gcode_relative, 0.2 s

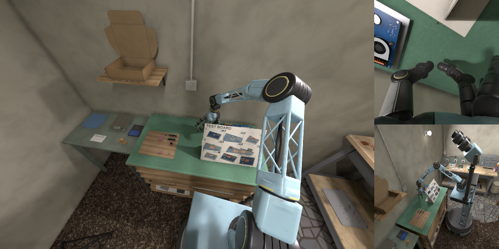R 774 212 915, -2 2 -100, -51 86 3, 7, tips 0 -18 174, 30 122 159, 0 11 175, -30 122 159. Base. Head 15 48. Camera 16 224 1741, 65 17 -74, 26 -97 0

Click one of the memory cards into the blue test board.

G91 G1 X-17.8 Y41.7 Z-0.2 A0.7 B0.3 C11.5 S12.9
M100 (thumb) 0.0 1.2 0.0
M100 (index) 0.0 -0.2 0.9
M100 (middle) 0.0 0.5 -0.2
